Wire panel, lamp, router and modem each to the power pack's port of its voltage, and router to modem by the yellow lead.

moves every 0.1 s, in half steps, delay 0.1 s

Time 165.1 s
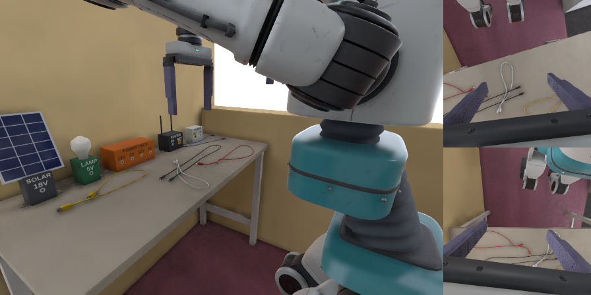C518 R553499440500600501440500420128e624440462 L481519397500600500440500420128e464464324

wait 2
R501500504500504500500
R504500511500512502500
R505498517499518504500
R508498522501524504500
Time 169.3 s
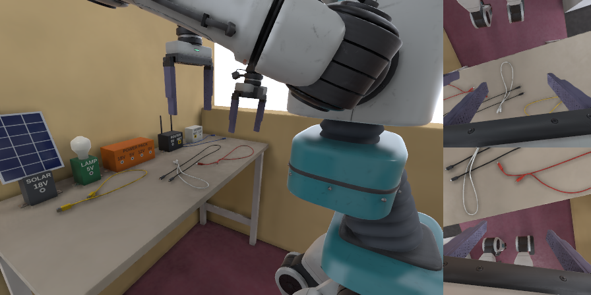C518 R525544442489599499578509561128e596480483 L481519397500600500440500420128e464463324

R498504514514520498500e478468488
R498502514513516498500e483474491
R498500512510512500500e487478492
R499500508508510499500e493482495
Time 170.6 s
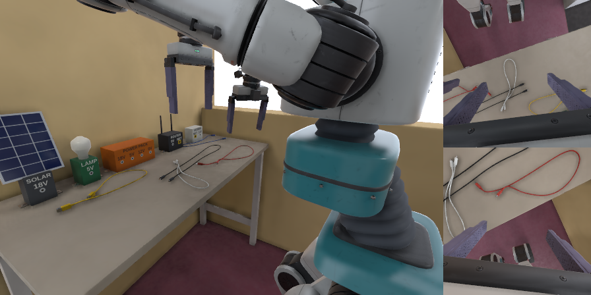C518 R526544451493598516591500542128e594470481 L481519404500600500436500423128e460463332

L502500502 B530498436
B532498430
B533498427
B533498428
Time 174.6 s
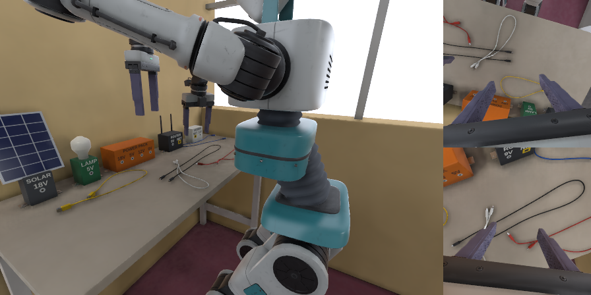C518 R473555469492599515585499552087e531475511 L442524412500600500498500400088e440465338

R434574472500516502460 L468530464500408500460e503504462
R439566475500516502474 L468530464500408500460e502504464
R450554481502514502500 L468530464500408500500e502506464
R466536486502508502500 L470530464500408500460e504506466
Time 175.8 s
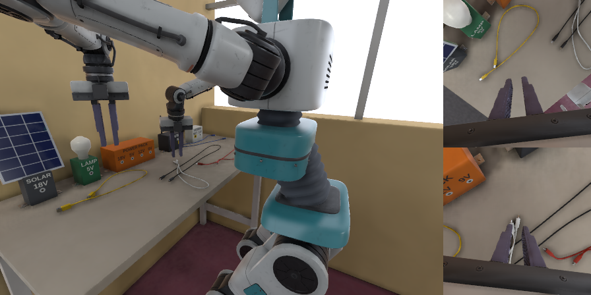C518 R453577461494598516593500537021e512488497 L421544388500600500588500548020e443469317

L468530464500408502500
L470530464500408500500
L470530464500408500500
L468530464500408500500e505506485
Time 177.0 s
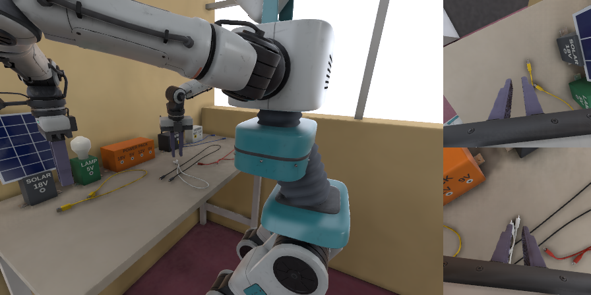C518 R453577461494598516593500537021e512487497 L402563367500600501425500566020e444478307

hold
L502500500500500500500
hold
R500502500500502500495
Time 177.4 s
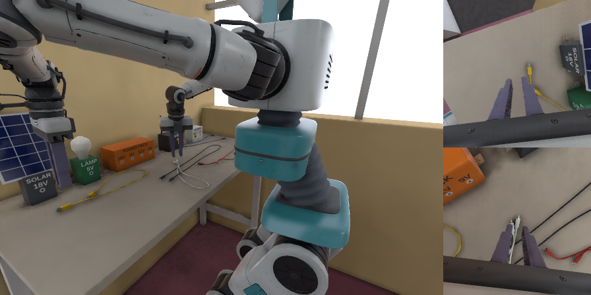C518 R453577461494598516593500537021e512487497 L401563366500600500420500561020e444478307

R497506508
R493514519500502500500
R489524531500504500500
R488534534500504500500
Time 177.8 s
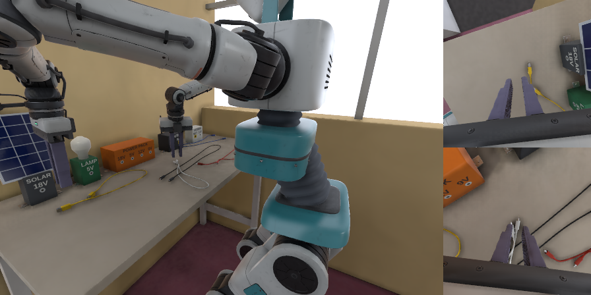C518 R453578463494598516593500536018e512488497 L401563366500600500420500561020e444478307

R494534523
R501526508
R510514502
R516504499
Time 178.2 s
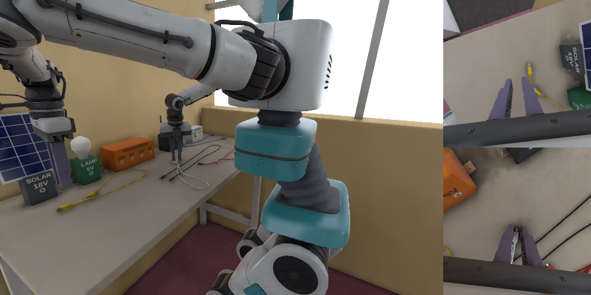C518 R451585468494599516594500535016e512492498 L401563366500600500421500561020e444478307

R515500493
R513500486
R511500482
R509500483
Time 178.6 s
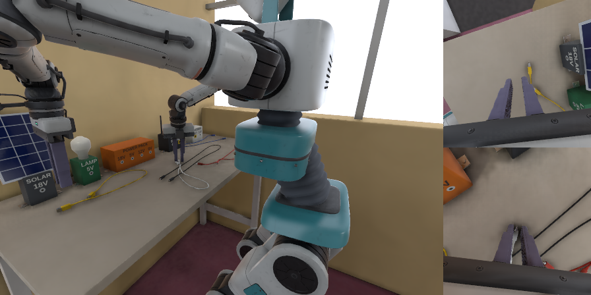C518 R454585466494598516594500535016e513492499 L401563366500600500421500561020e444478307

R506500491
hold
hold
hold
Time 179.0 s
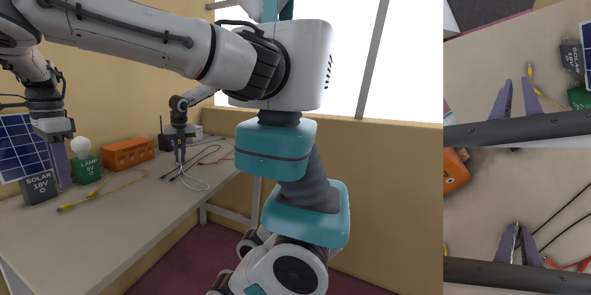C518 R456585464494598516594500535016e513492498 L401563366500600500421500561020e444478307

R499500496
R497502493
R499504494
R499508496
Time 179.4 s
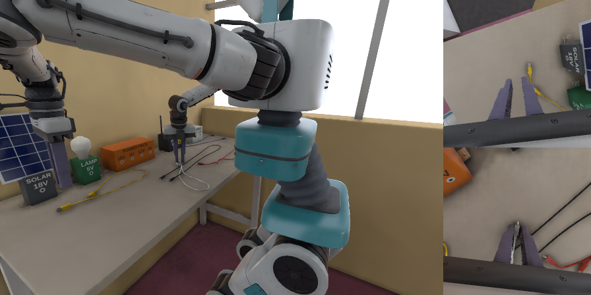C518 R455585464494598517594500535015e512492498 L402563366500600500421500561020e444478307

hold
R501508496498500500485
hold
hold
hold
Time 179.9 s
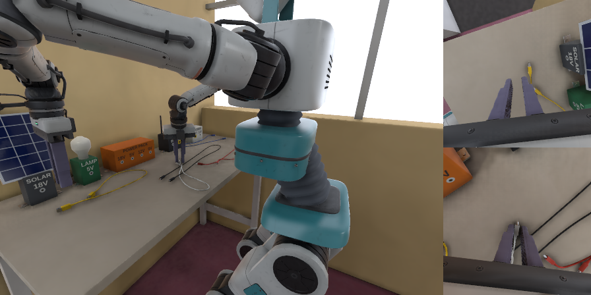C518 R455585464494598516594500534015e512492498 L402563366500600500421500561020e444478307

hold
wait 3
R504498501500498500500
R507486509500494500500
R508470538500480500500
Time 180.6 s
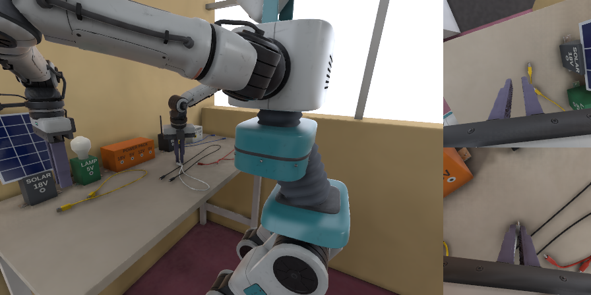C518 R456585463494598516594500535009e513492498 L401563366500600500421500561020e444478307

R510462561500460498500e545470542
R509460579500440500500e562466551
R505464586500428500500
R500478585500434498500
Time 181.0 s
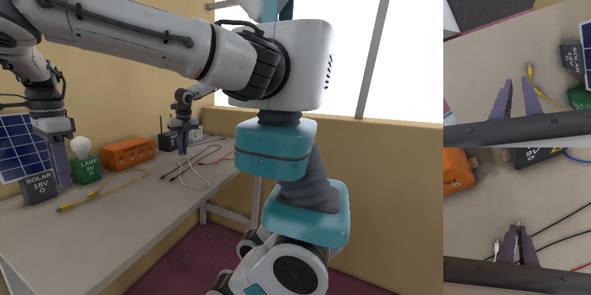C518 R457578475489598514580500560009e522486507 L401563366500600500421500561020e444478307

R493494578500448498500
R492504557500468500500
R496508536502484500500
R497504516502494500500
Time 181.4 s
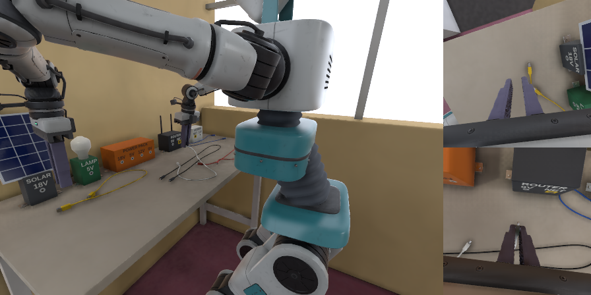C518 R456575491485599509551500586009e532486514 L401563366500600500421500561020e444478307

hold
hold
R500500500
hold
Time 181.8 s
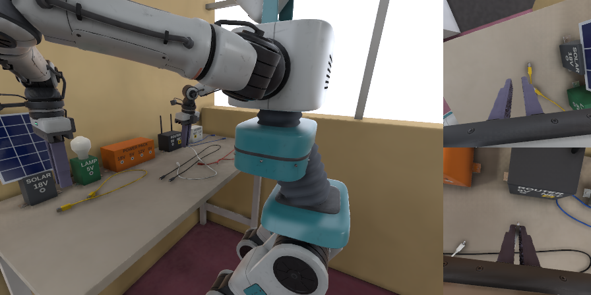C518 R456576493485598509549500587009e532487514 L401563366500600500421500561020e444478307

R491502505
R480502513500498500500
R464504520
R455506525
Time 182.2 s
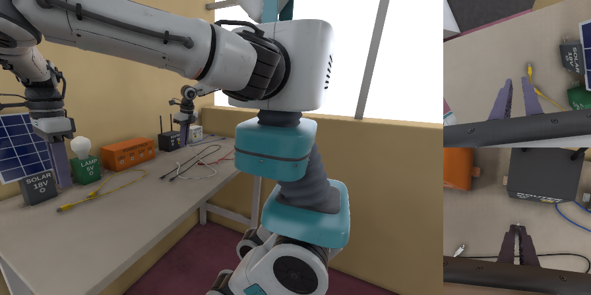C518 R453576495485598509548499588009e531487513 L401563366500600500421500561020e444478307

R455506525
R462502522500500502500
R475500516
R482500509
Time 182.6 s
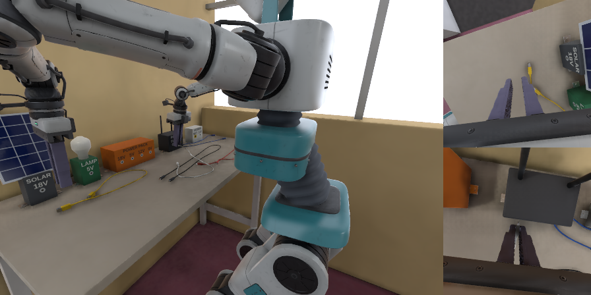C518 R444577500485599508548500588009e525490509 L401563366500600500421500561020e444478307

R487500506
R489500506502500502500
R486500508
R485500507501500504500
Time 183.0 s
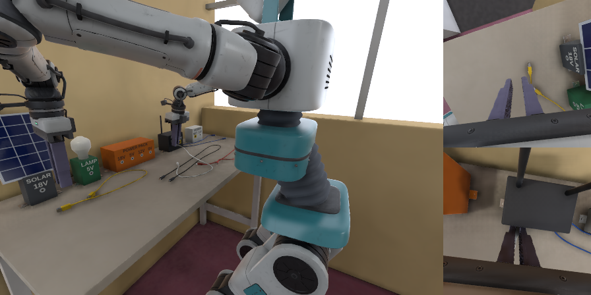C518 R442577502485598509548500588009e523491508 L402563366500600500421500561020e444478307

R489500506
hold
hold
R496500501
R500500500500500500512
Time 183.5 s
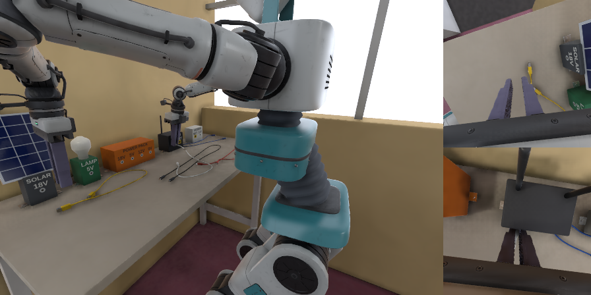C518 R441577502484598509548500587009e523491508 L402563366500600500421500561020e444478307

hold
R500500498
R502500500500500500500
hold
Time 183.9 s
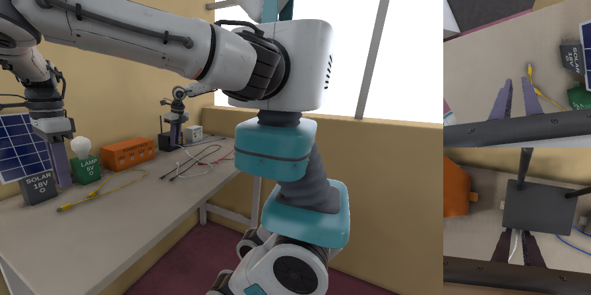C518 R441577502485598509548500587021e523491508 L401563366500600500420500561020e444478307

R507492497
R516484491
R526472476500504500500
R536468457500512500500
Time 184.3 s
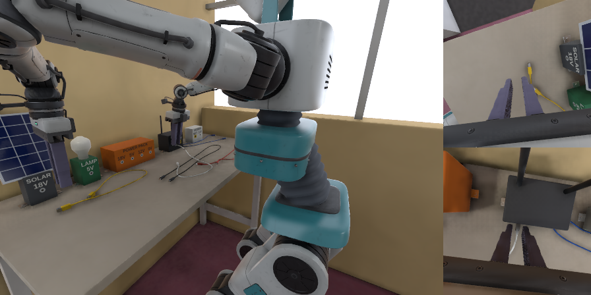C518 R444575500485598508549500587021e524490509 L401563366500600500421500561020e444478307

R533480428500526500500e497468495
R525496405500540498500e475476479
R518504394500546498500
R517504391500548500500
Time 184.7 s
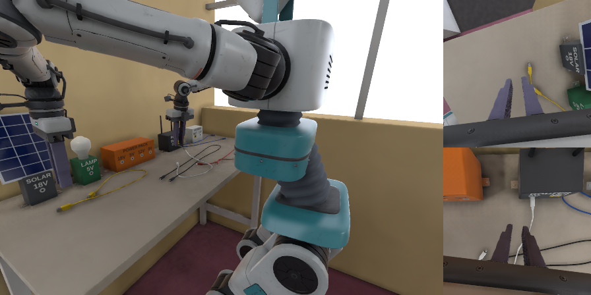C518 R450571483487598512567500574021e524484508 L401563366500600500420500561020e444478307

R518506394498548500500
R518508398498546500500
R520516410500536500500
R519520426500524500500
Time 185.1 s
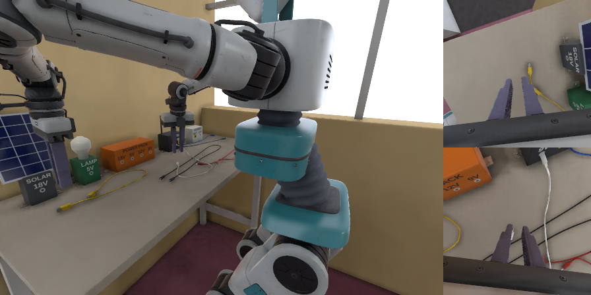C518 R454573460491598516588500547021e514484499 L401563366500600500421500561020e444478307

R515518450498514500500
R507512469498508500500
R502506486
hold
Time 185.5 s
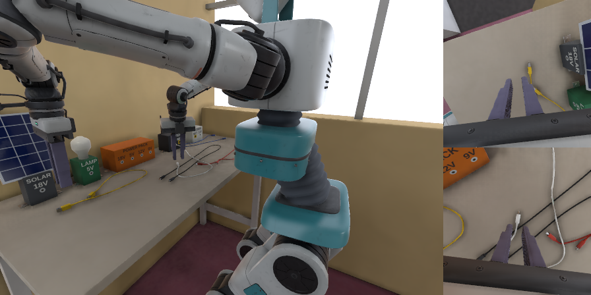C518 R457576451493598516592500538021e509486493 L402563366500600500421500561020e444478307

hold
hold
hold
R496508510500500500494
R490516521
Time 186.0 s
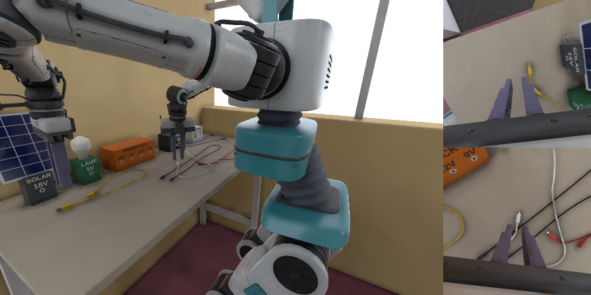C518 R457576451493598516592500538021e509486493 L401563366500600500421500561020e444478307

R487528530500498500500
R486534534
R490532523
R497526508
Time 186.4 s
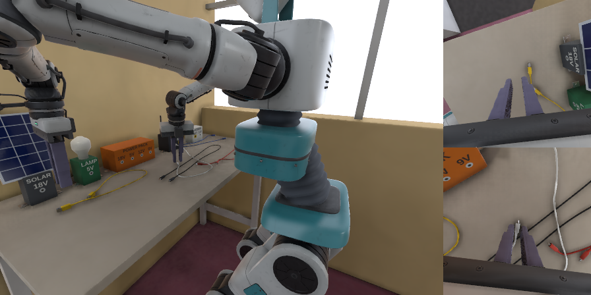C518 R454582456493599516592500539015e509489494 L401563366500600500421500561020e444478307

R501514496
R504504490
R504500489e495490493
R504500490e497492495
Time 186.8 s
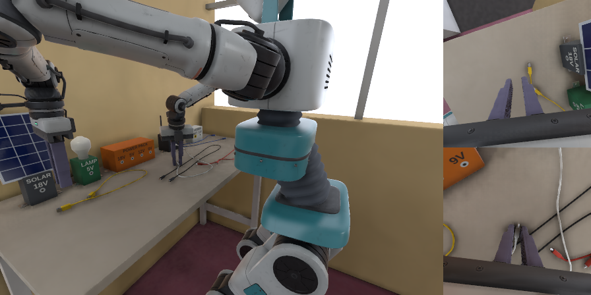C518 R454585457493598516592500539015e509491494 L401563366500600500421500561020e444478307

hold
hold
R500500500
R500500500500500500485
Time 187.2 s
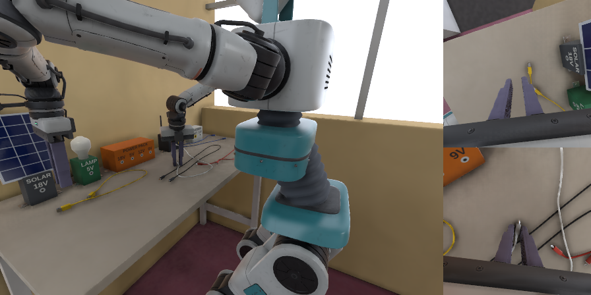C518 R455585455493598516592500539015e509490493 L401563366500600500421500561020e444478307

hold
hold
hold
hold
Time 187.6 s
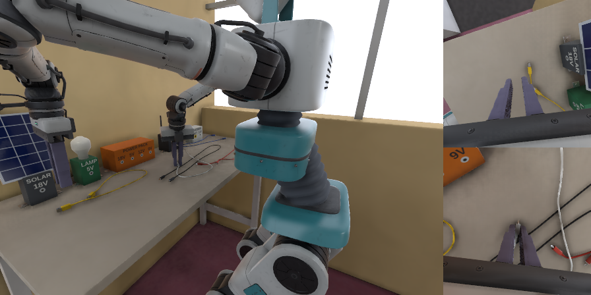C518 R455585455493598516592500539009e509490493 L401563366500600500421500561020e444478307

hold
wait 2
R498486502500498500500
R491472503500490500500
R470460509500468500500
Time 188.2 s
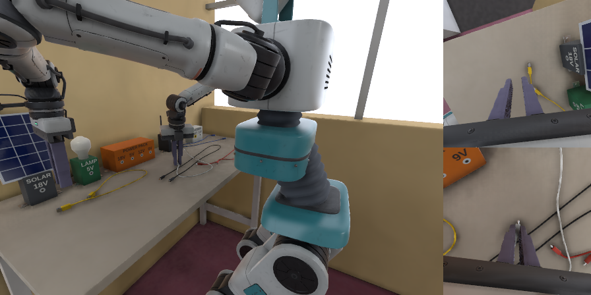C518 R454583456493598516591500541009e509490494 L401563366500600500421500561020e444478307

R451456516500446500500
R440468520500432500500
R438488520500430500500
R453500514500444500500
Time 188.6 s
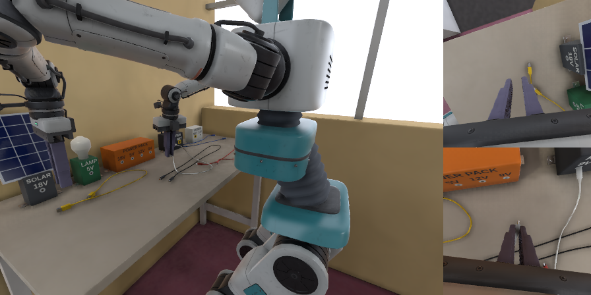C518 R444576459487599511567500574009e509487494 L402563366500600500421500561020e444478307

R470500509500464502500
R485498504502484502500
hold
hold
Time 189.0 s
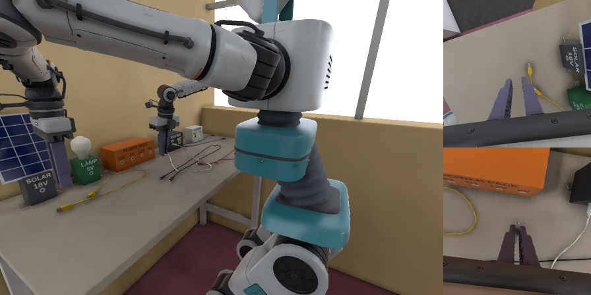C518 R438576461485598509549500587009e509489494 L402563366500600500421500561020e444478307

hold
R491502507
R478504512
R464506520
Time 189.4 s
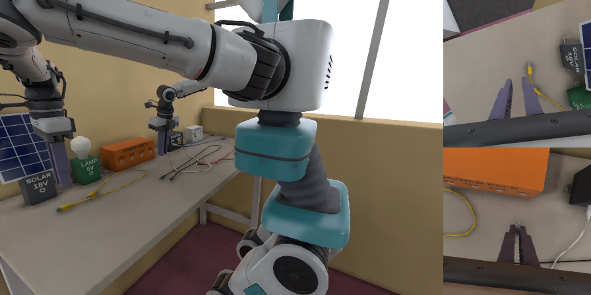C518 R436576462485598509549500587009e509489493 L402563366500600500421500561020e444478307

R454506529
R455504527500498500500
R464502520
R478500512500500502500
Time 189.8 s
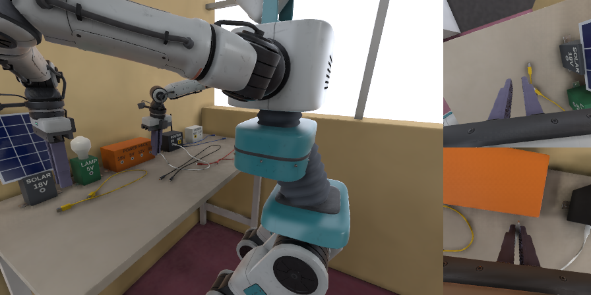C518 R427577467485599508548500588009e505492488 L401563366500600500421500561020e444478307

R484500509
R486500508502500502500
R486500508
R485500507501500504500
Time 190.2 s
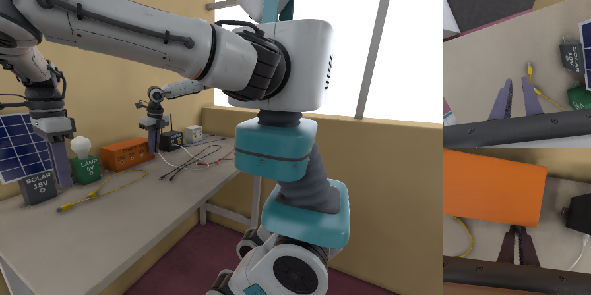C518 R424577469485598509548500588009e504494486 L402563366500600500421500561020e444478307

R485500507
R489500506501500504500
hold
hold
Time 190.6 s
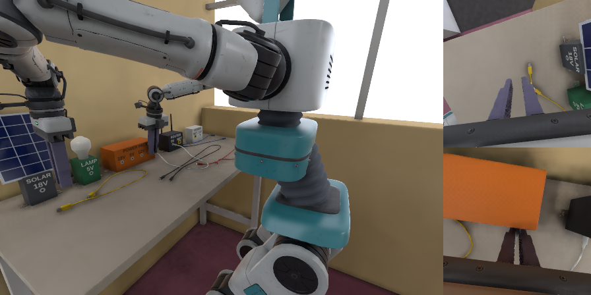C518 R423577469485598509548500588009e503494485 L402563366500600500421500561020e444478307

R495500503502500502500
R500500500500500500512
hold
R500500498
hold
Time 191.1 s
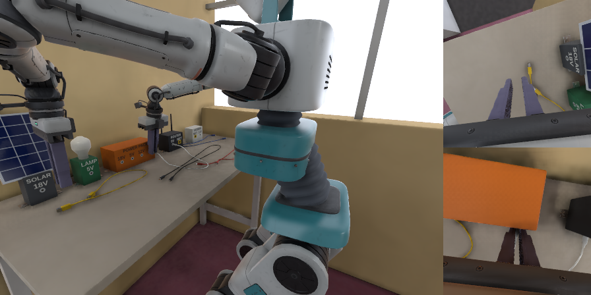C518 R423577469485599508548500587009e503494485 L401563366500600500421500561020e444478307

R502498500500500500500
R509492497
R519484493500502500500
R536472500500508500500
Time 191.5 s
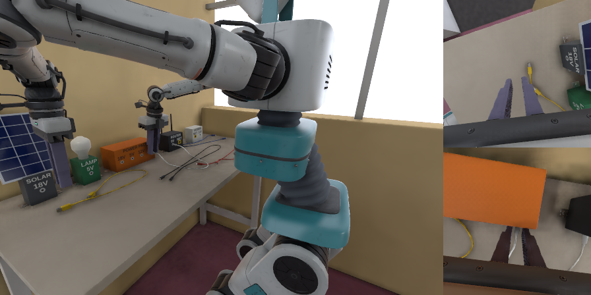C518 R424576469485598508548500588021e504493486 L401563366500600500421500561020e444478307

R554466517500520500500
R566478550502538502500
R572494579502552502500e555472560
R571502595502558500500
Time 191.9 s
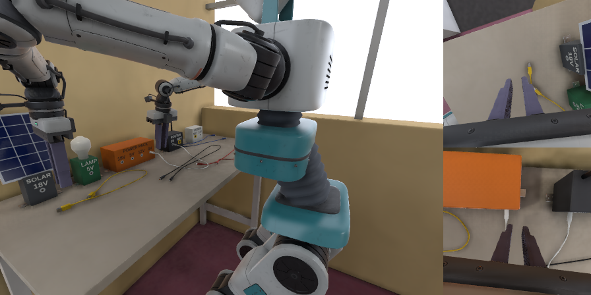C518 R435571473485598512562500579021e511487496 L401563366500600500421500561020e444478307

R571502595502560500500
R573502596504560501500
R572502598504558501500
R572502598504558501500
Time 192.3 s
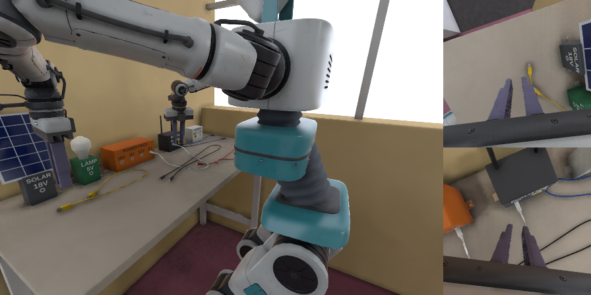C518 R451571494490598519590500544021e524484508 L401563366500600500421500561020e444478307

R571502595504560499500
R571502595504560499500e547496524
R573502596504560499500e547496522
R571502595506558499500e543502520
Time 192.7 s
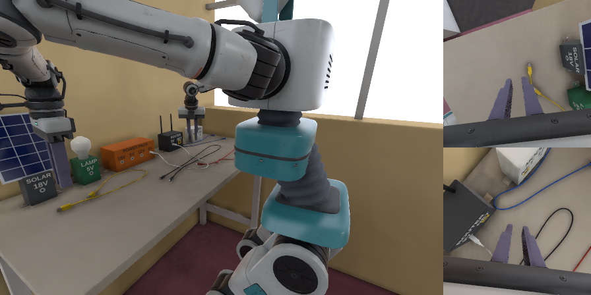C518 R466571515500597524600500500021e536483515 L401563366500600500421500561020e444478307

R571502595504558499500e538504517
R571504595505558497500
R569502593505558497500
R572502591505556497500
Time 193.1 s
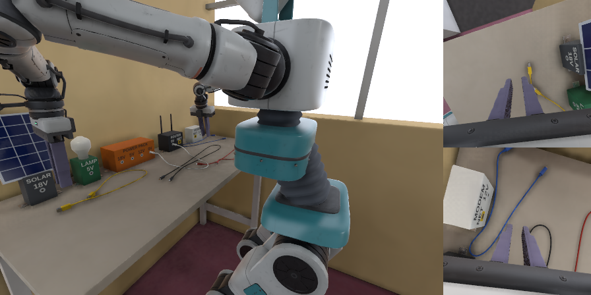C518 R482572537512596524590500457021e545484519 L401563366500600500421500561020e444478307

R570504591505554497500
R561512580503544496500
R552518566502530498500
R535516545502518498500
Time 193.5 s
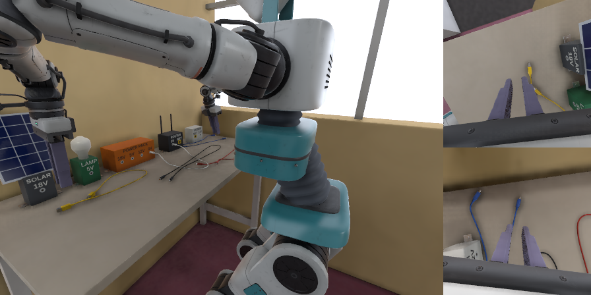C518 R496574556523595519566499425021e549487521 L402563366500600500421500561020e444478307

R522512526502510500500
R508506512
hold
hold
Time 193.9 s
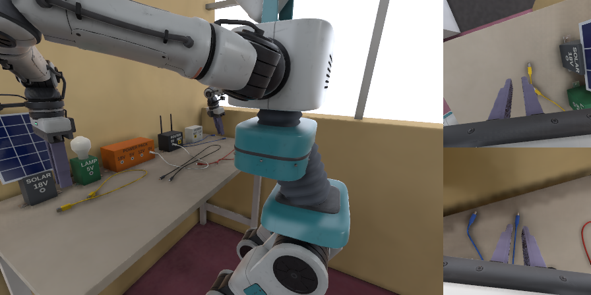C518 R502576563525595518559500419021e550489521 L401563366500600500421500561020e444478307

hold
R500500500
R502502500
R507508505
R512516510
R518528515
